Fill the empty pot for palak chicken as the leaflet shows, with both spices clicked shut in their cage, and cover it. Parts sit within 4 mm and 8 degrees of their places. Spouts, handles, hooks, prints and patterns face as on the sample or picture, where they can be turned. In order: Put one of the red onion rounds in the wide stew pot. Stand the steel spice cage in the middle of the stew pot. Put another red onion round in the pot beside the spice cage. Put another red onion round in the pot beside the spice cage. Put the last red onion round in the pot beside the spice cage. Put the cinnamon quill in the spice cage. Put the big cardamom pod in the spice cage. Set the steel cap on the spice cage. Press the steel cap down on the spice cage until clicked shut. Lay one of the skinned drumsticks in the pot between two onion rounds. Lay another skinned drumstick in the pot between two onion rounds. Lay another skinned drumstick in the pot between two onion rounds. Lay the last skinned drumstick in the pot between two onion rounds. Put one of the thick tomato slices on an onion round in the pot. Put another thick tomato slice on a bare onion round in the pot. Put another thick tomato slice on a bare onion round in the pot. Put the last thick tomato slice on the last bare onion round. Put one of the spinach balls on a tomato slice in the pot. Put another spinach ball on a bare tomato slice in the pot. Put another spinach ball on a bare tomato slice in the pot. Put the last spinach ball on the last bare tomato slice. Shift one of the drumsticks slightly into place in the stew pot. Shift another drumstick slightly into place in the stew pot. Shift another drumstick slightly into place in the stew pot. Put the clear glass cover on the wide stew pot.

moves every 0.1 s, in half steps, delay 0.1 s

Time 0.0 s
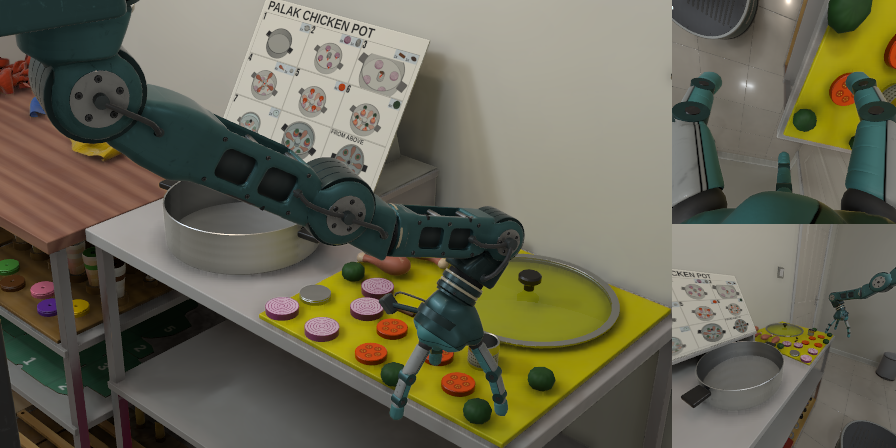C527 R542727562500600500583500556148t500416653i573542653m427542653e501645546

hold
R508500502507490497500t500506500i495497500m505497500
R520500503516472493500t500512500i490494500m510494500
R526498499523452488500t500511500i490494500m510494500
R524488491527434483500t500509500i491495500m509495500
R511478478523424481500t500506500i491495500m509495500
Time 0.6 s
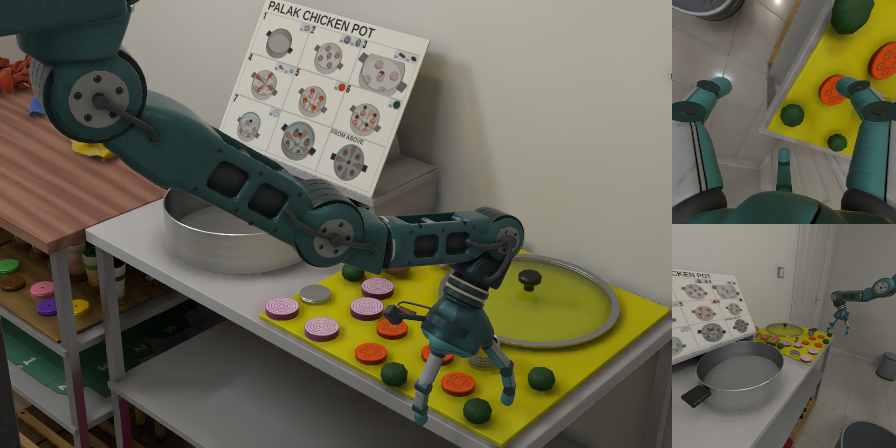C527 R546727563504599511570489571130t500427653i564537653m436537653e497651543

R493468465515422483500t500505500i491495500m509495500
R478460452507422485500t500505500i491495500m509495500
R465454439498424485500t500507500i491495500m509495500
R453454431491432488500t500508500i491495500m509495500
R447454430486442492500t500508500i490494500m510494500
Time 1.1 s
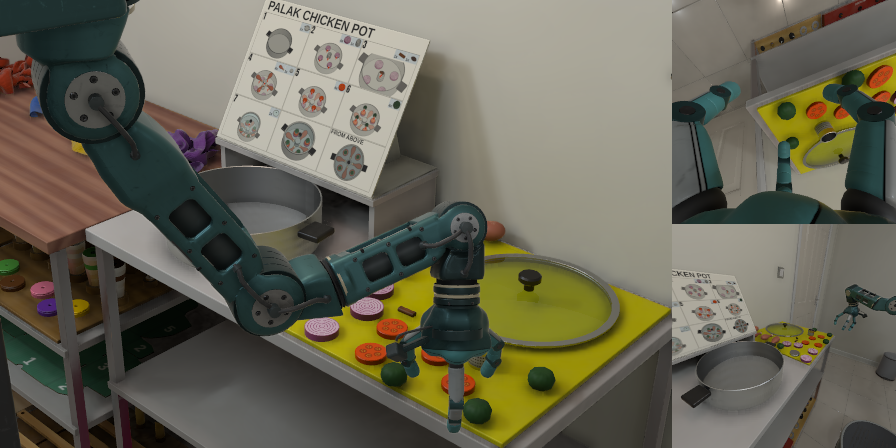C527 R542716550503597525496475597101t500437653i549528653m451528653e480668532

R445454429483450494500t500508500i490494500m510494500
R442456430480456495500t500508500i496498500m504498500
R443456432479460496500t500508500i496497500m504497500
R442458434479466499500t500509500i497498500m503498500
R451466447481474500500t500502499i495497499m505497499
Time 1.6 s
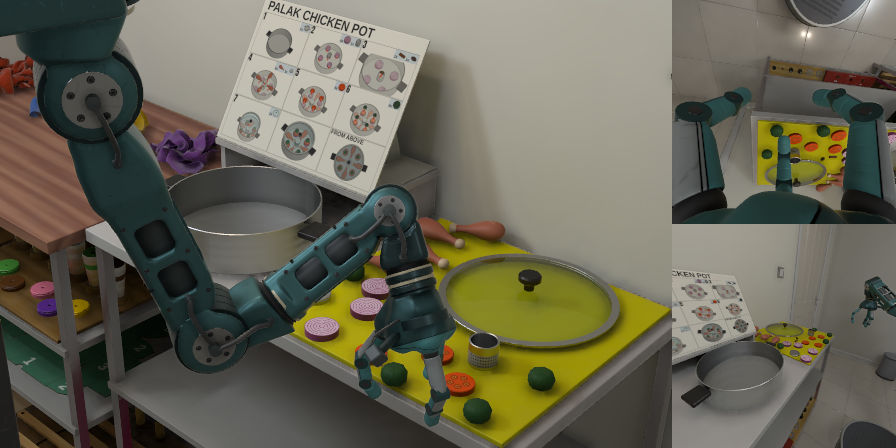C527 R526704530501600509454493589078t500450653i540523653m460523653e464677525

R465476462486482501500t500512497i482490495m518490495
R480486479493490500500t500504500i499500500m501500500
Rt500509499i493496498m507496498
Rt500498501i508505502m492505502
hold
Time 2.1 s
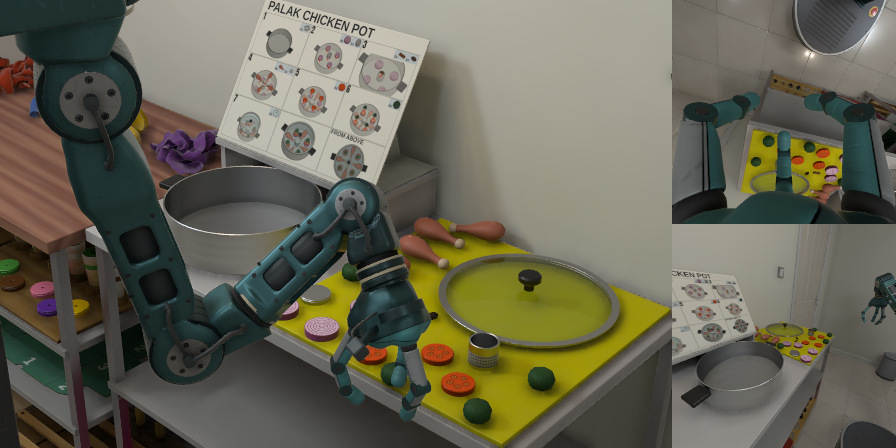C527 R519699522500600500444500583056t500461652i530517651m470517651e457679522

hold
R500498500
hold
hold
hold
B500500503
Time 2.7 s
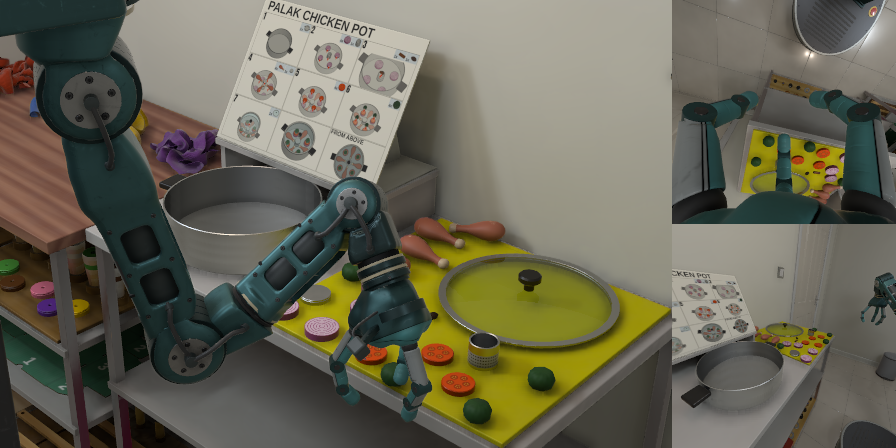C527 R519699522500600500444500583068t500457652i537521652m463521652e457679522

B500500511
B500500522
R499500502 B500500533
B500500543
B500500552
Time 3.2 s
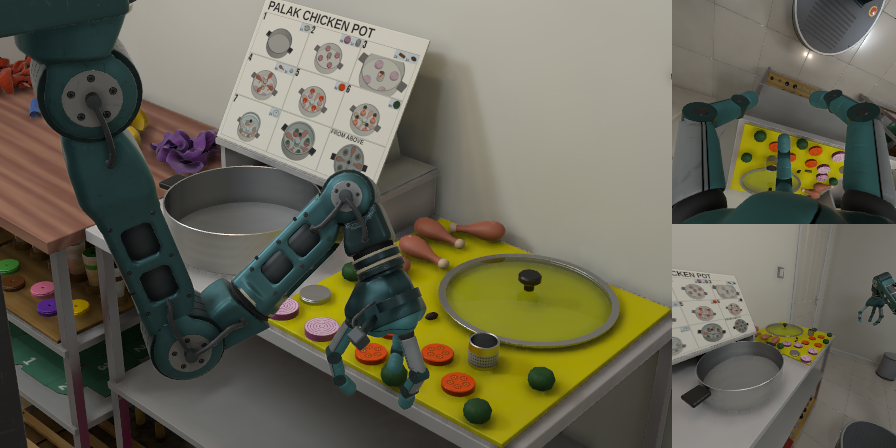C527 R517699530500600500438500579068t500457652i537521652m463521652e456679524

R499500502 B500500560
B500500566
R499500502 B500500571
R499500502500498500500 B500500575
B500500577
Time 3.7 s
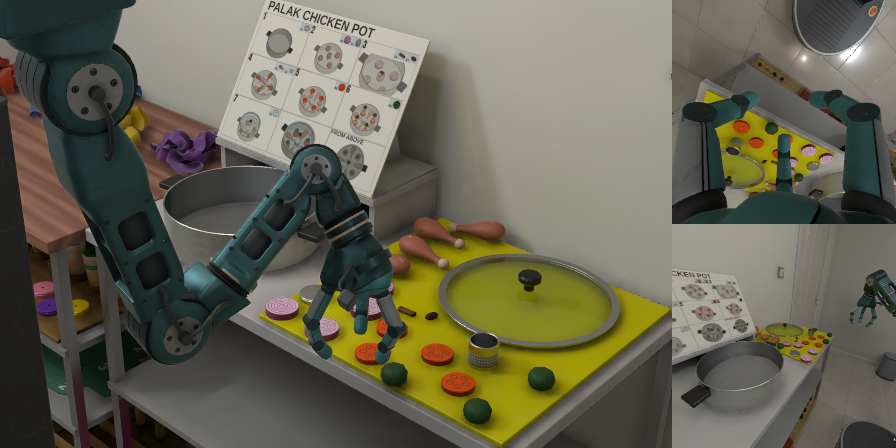C527 R508699553500600500421500561068t500457652i537521652m463521652e450679532

B500500578
B500500577
B500500575
B500500571
B500500565
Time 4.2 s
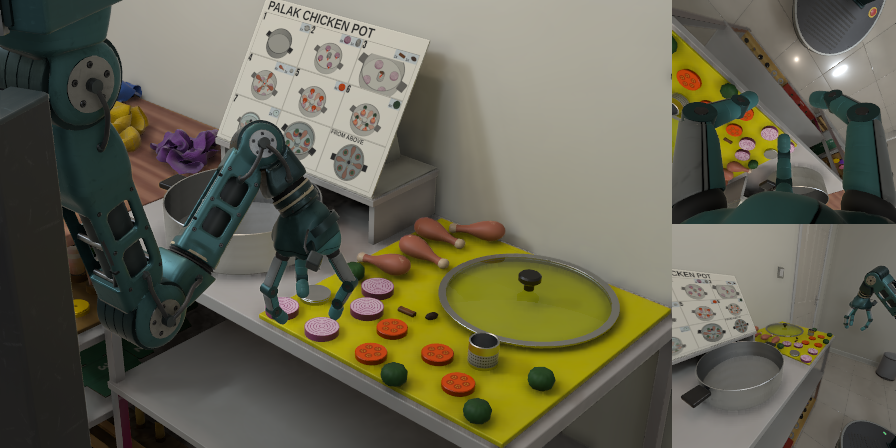C527 R491699577500600500406500535068t500457652i537521652m463521652e441679540

B500500558
B500500551
R503500499 B500500542
B500500532
B500500521
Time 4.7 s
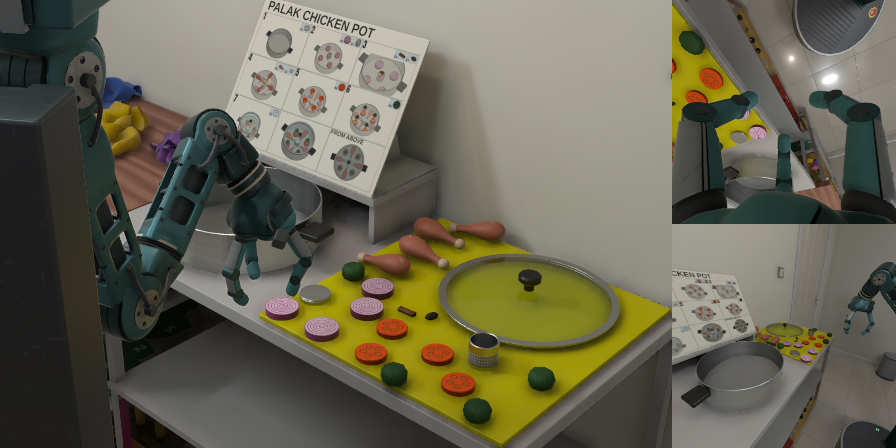C527 R475699589500600500401500516068t500457652i537521652m463521652e433679544

R501500498 B500500511
R501500498500502500500 B503500503
B512500499
B525500499
B537500500
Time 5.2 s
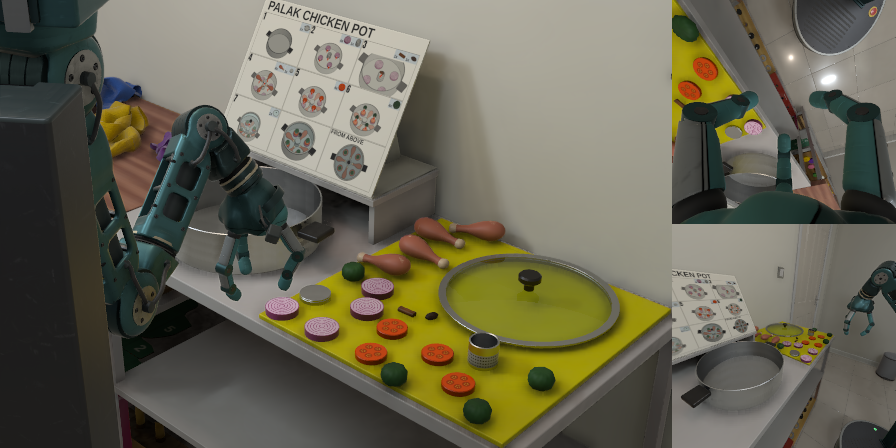C527 R473699593500600501401500514068t500457652i537521652m463521652e432679546

B547500500
B555500500
B560500501
B562500501
B563500501
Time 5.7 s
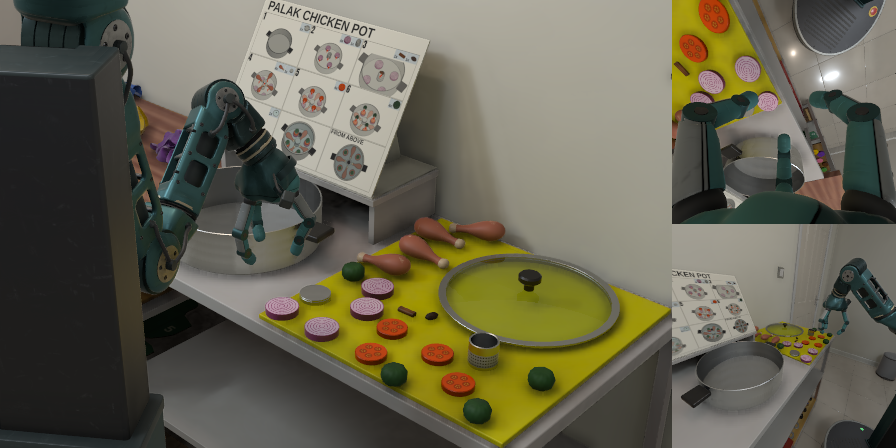C527 R477699619500600500401500513068t500457652i537521652m463521652e436679573

B561500500
B556500500
B549500500
B540500501
B529500501
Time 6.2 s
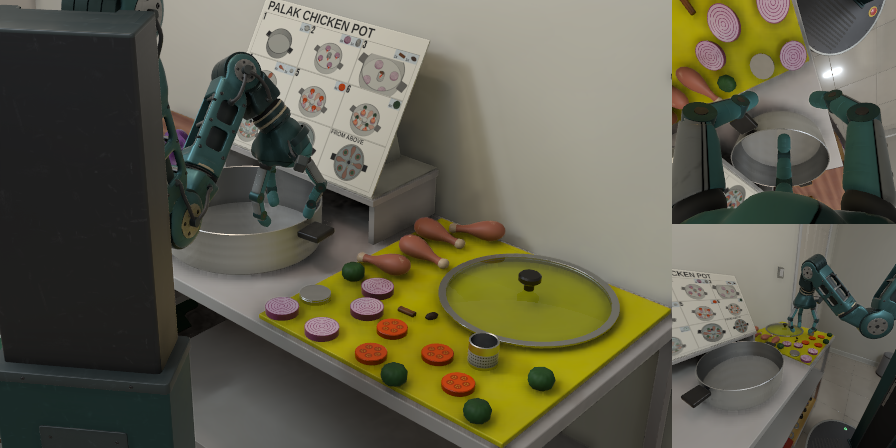C527 R481700654500600500401500513068t500457652i537521652m463521652e440679604

B517500500
B506500498
B500500489
B499500474
B500500458
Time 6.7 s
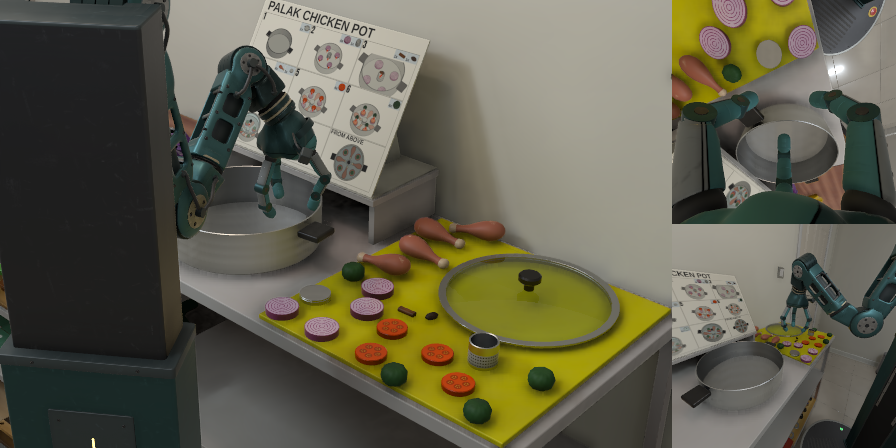C527 R483699658500600500401500515068t500457652i537521652m463521652e441679613

R503500502 B500500445
B500500437
R503500499 B500500432
B500500431
B500500435
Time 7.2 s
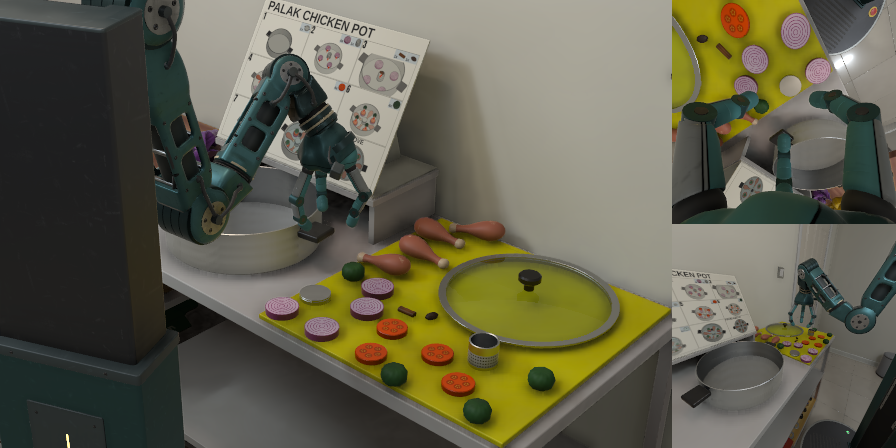C527 R502699644500600500407500537068t500457652i537521652m463521652e449679609

B500500443
B500500453
B500500466
R499500502 B500500482
R499500502
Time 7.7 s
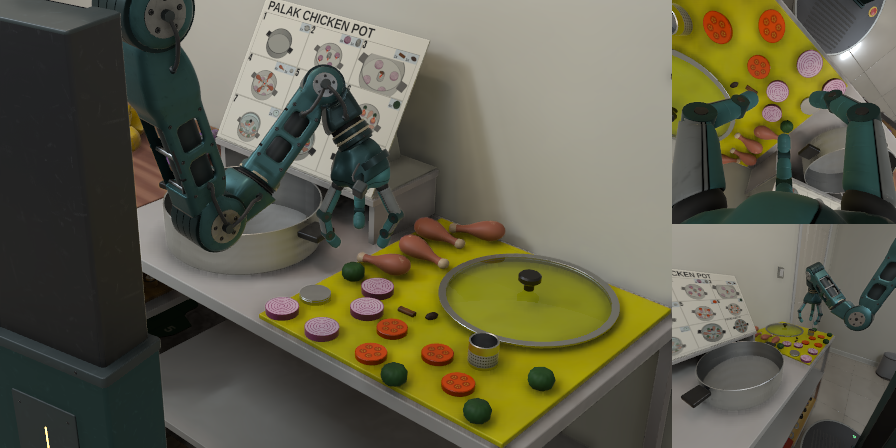C527 R513699629500600500415500553068t500457652i537521652m463521652e456679604

hold
R499500502
R499500502
hold
hold
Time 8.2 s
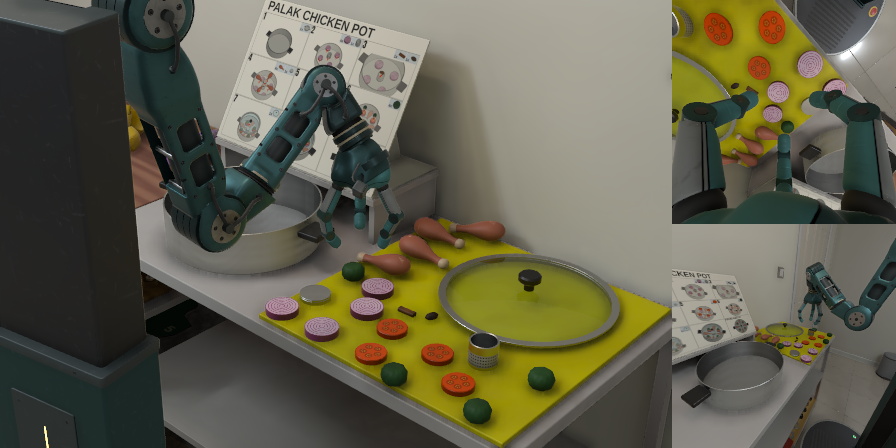C527 R513699630500600500415500553068t500457652i537521652m463521652e456679604

R482504510500494500500
R463508522500484500500
R440512536500474500500
R423516547500466500500
R416518550500462500500
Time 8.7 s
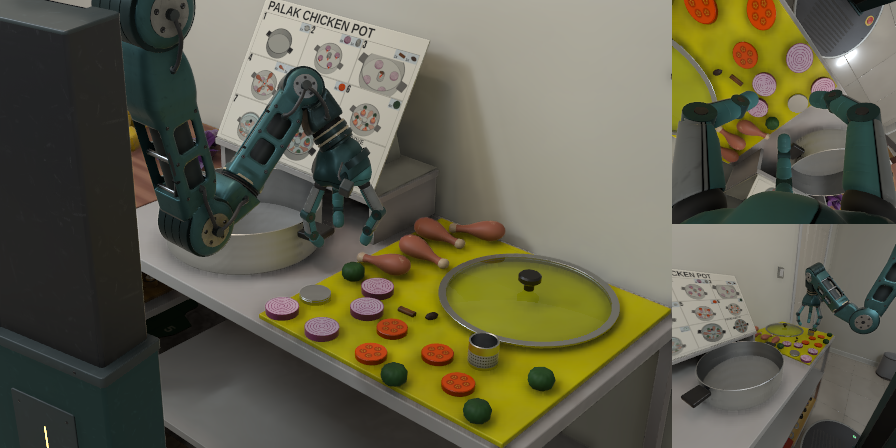C527 R503701636500600500408500540068t500457652i537521652m463521652e451680603

R413518550502458501500
R415518551502456501500
R415518551501454503500
R414518553501454503500
R414520553502454501500
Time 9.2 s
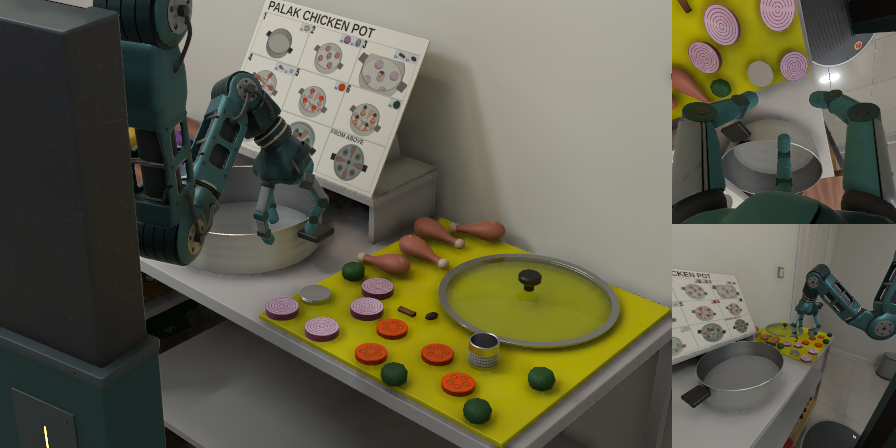C527 R479706650500600500400500500068t500457652i537521652m463521652e442682597

R414520553502454501500
R414518553501454503500
R414518553501454503500
R413518555502456501500
R413518555502460501500
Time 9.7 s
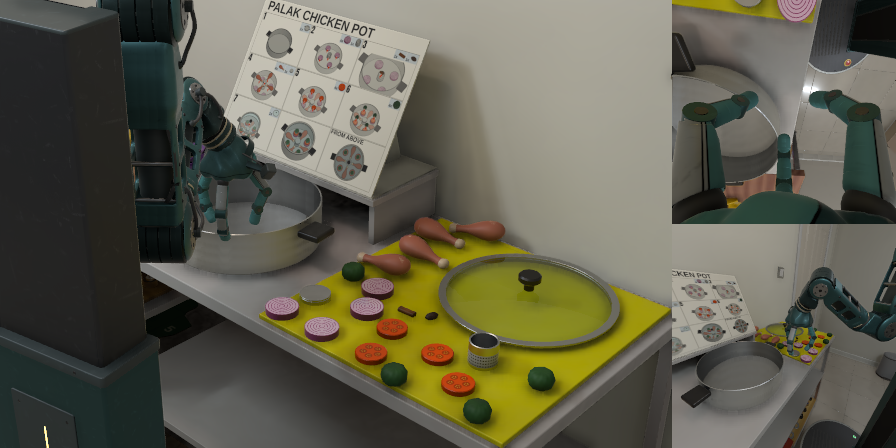C527 R455711664500600500409500458068t500457652i537521652m463521652e440682596

R414518553501462503500
R417518552501464503500
R422518548500468500500
R439512538500478500500
R460508527501486503500
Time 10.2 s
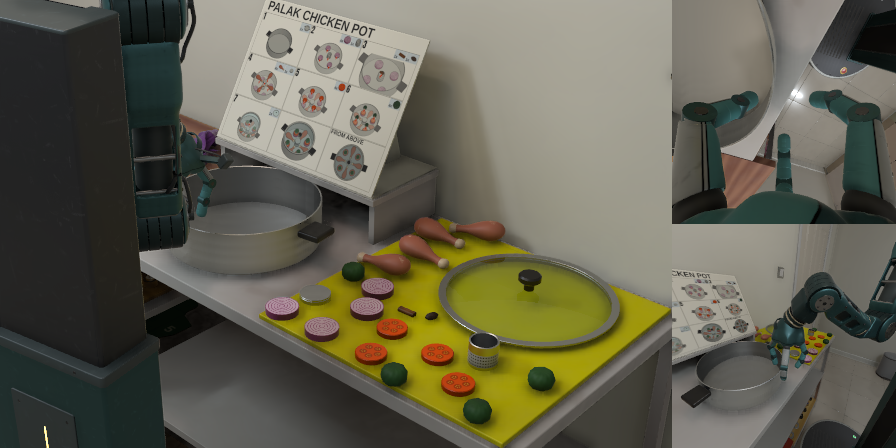C527 R433716678501600499428500430068t500457652i537521652m463521652e436681604

R480504514
R495500501502498501500
hold
hold
R502518501
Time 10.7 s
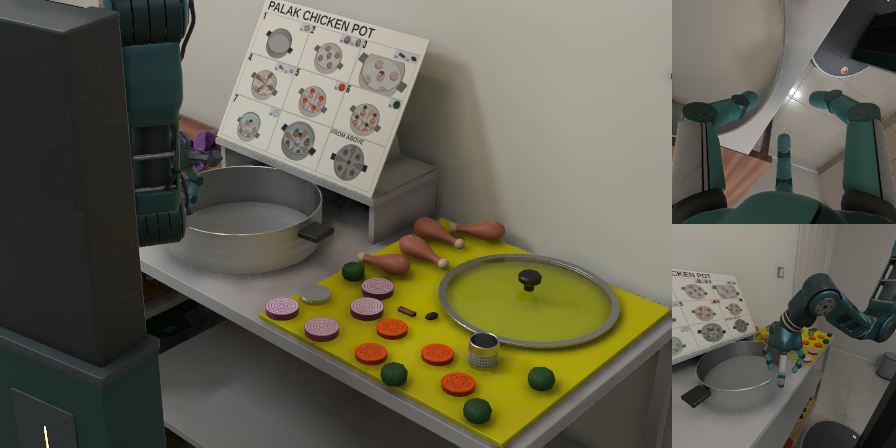C527 R429717680500600500432500427068t500457652i537521652m463521652e435680607

R502534501
R499540497
R498536496
R494524494
R492510490
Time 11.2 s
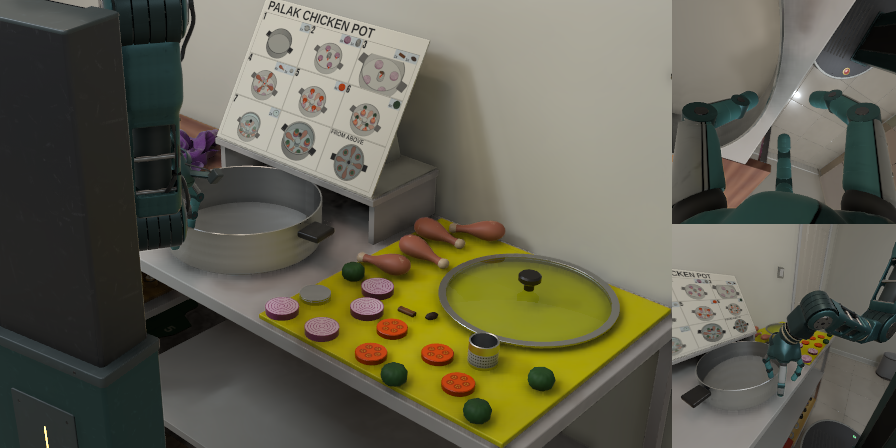C527 R429726680500600500432500427068t500457652i537521652m463521652e435681605

R490502489
R491500492
R492500493
R494500491t500502500
R492500490
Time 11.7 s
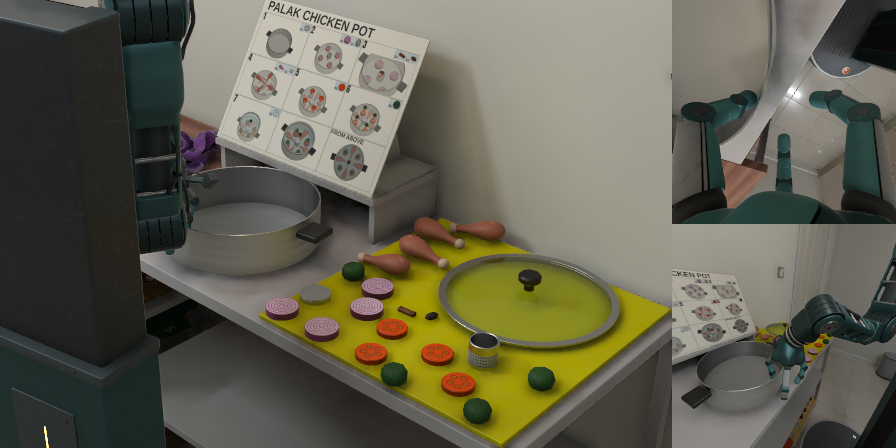C527 R426726677500600500432500427069t500456652i537521652m463521652e436681603

R492500490t500503500
R492500490
R492500493
R492500493t500502500
R494500494
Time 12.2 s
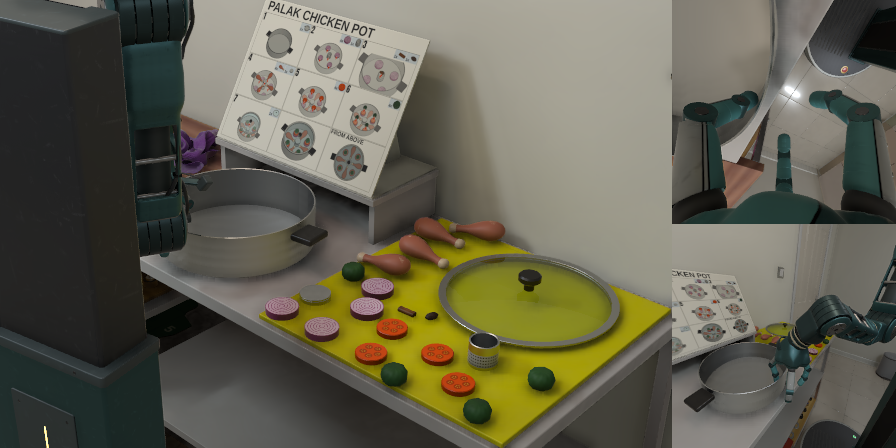C527 R424726675500600500432500427068t500457653i537521652m463521652e436681602

R496500495
hold
hold
hold
R503486502
R512472503500504500500
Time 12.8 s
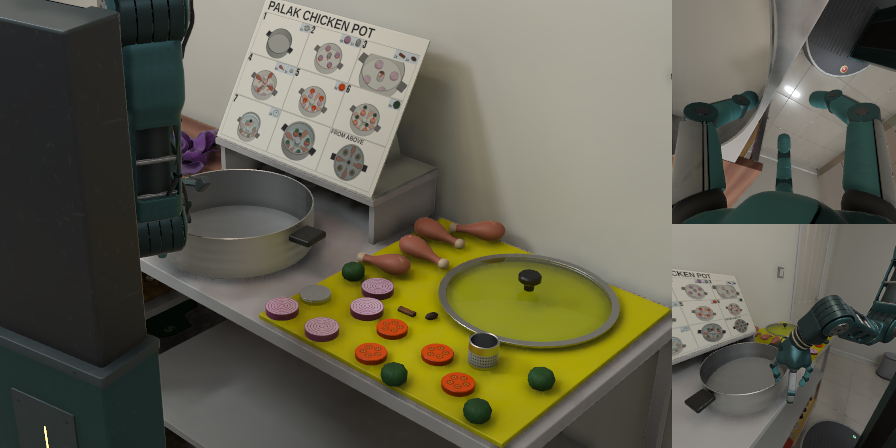C527 R424726674500600500432500427068t500457653i537521652m463521652e436681601

R534466497500510500500
R559466487500516500500t500499500
R581476474500524500500
R592490467498528499500
R595496464498530499500
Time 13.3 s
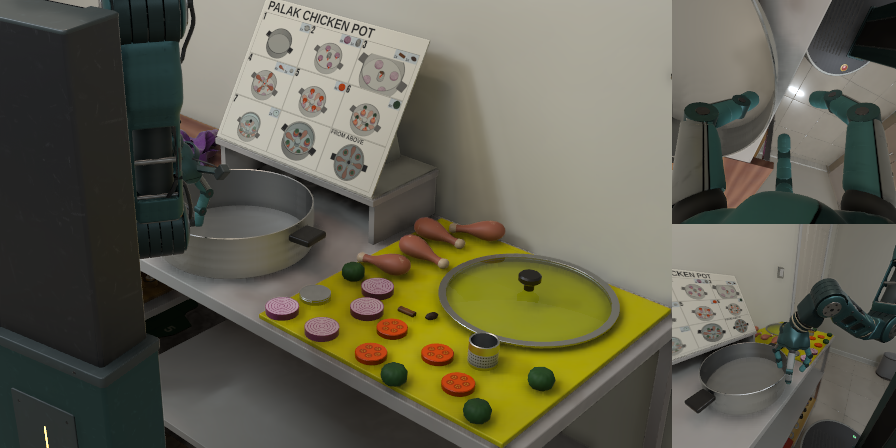C527 R436718672499600500423500436068t500458653i537521652m463521652e438681599

R593498463500530500500
R593500463501532498500
R593502463499532497500
R593502463498532499500
R593500463498532499500
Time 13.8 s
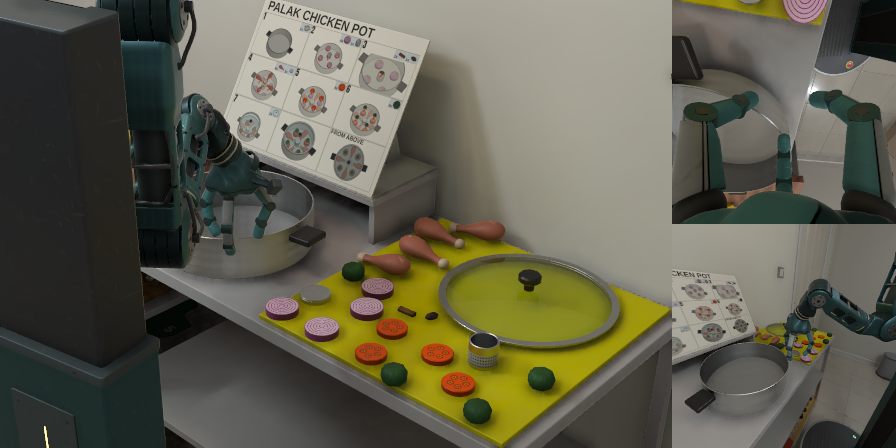C527 R462718662499600500408499461068t500458653i537521652m463521652e440682592

R593500463499532497500
R595500464499532497500
R595502464499532497500
R593502466499532497500
R593508466499530497500
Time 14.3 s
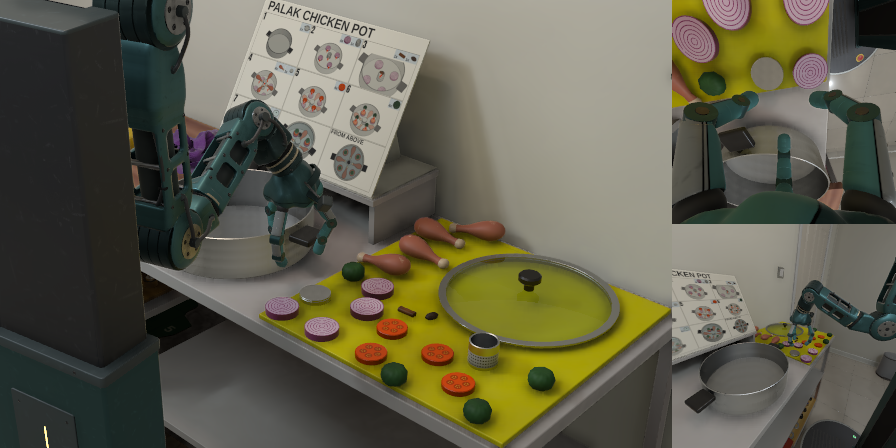C527 R488718651499600500400499491068t500458653i537521652m463521652e441682594

R593512466501526498500
R589522465500524500500
R581530470498520499500
R559530480499512497500
R536526487499508497500
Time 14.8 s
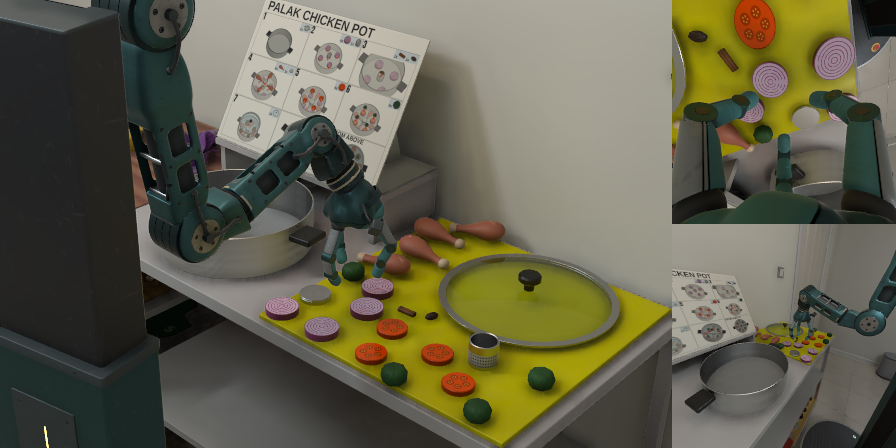C527 R512723641499600500401499516068t500458653i537521652m463521652e449681600

R516516493
R503504499
hold
hold
hold
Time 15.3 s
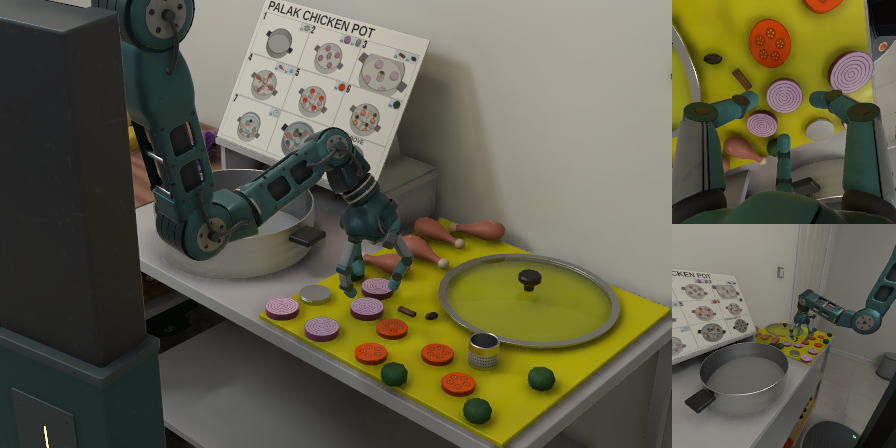C527 R517727639500600500402500519068t500458653i537521652m463521652e451681600

R500520500
R497540501
R497546501
R498542499
R500532500
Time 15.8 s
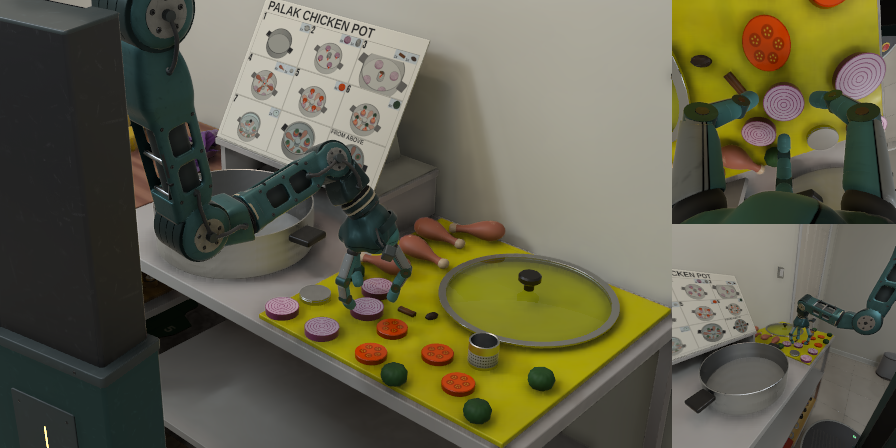C527 R517733640500600500402500519068t500458653i537521652m463521652e450681600

R500520500
R500510500
hold
hold
Rt500503500i498499500m502499500
Rt500509500i493496500m507496500
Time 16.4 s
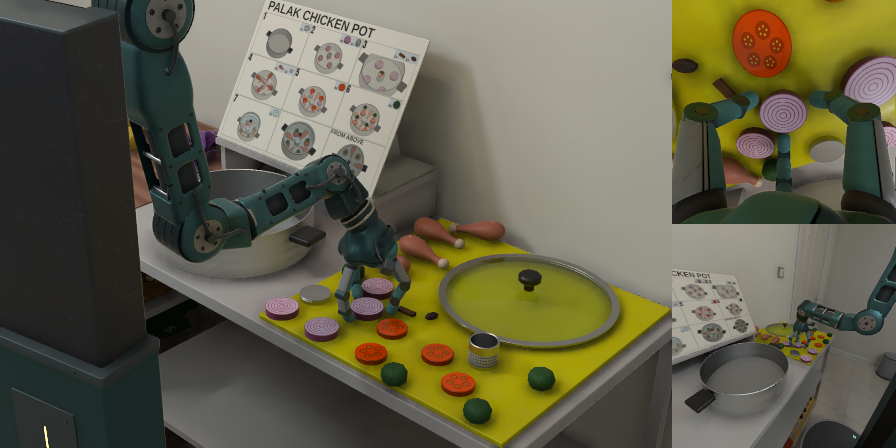C527 R517739639500600500402500519068t500458653i537521652m463521652e450681600

Rt500512500i490494500m510494500
Rt500502500i498499500m502499500
Rt500504498i494496498m506497498
Rt500507497i490494496m509495496
Rt500508498i490494497
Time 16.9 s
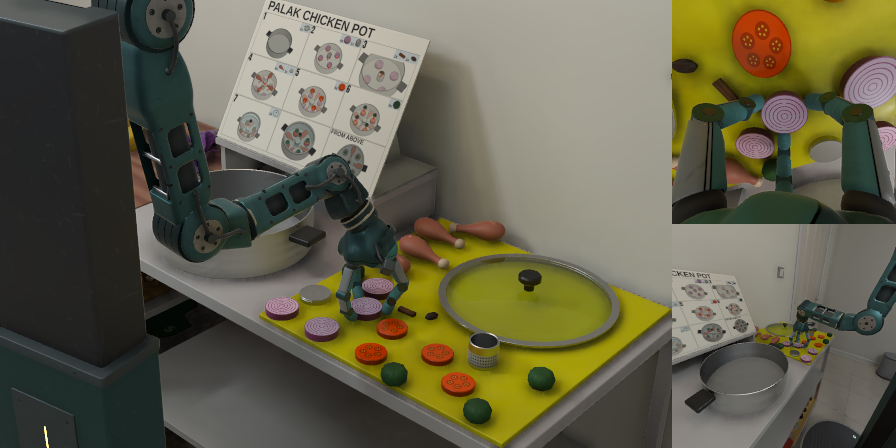C527 R516739639500600500402500519054t500465652i531518652m469518652e450681600

hold
Rm508495498
hold
hold
R500484500
